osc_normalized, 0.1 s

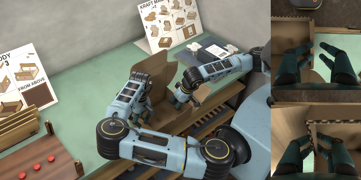R 473 -81 827, 28 1 -96, -2 100 1, 0, tips 18 -6 130, 19 7 130, -19 4 131, -19 -8 130. L 469 150 892, 1 -1 -100, -2 100 -1, 16, tips 19 17 131, 19 -15 129, -19 -15 129, -19 17 131. Base. Camera -136 660 1808, 57 -46 -69, -63 -78 0

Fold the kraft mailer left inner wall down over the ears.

[0.000, 0.000, 0.000, 0.000, 0.000, 0.000, 1.00, -0.004, 0.000, 0.006, 0.000, 0.000, 0.000, 0.000, -0.006, -0.006, 0.000, 0.000, 0.000, 0.000, 0.000, 0.000, 0.000, 0.000, 0.000, 0.63, 0.000, 0.000, 0.000, 0.000, -0.003, 0.006, 0.000, -0.005, 0.006, 0.000, 0.000, 0.000, 0.000, 0.000, 0.000]
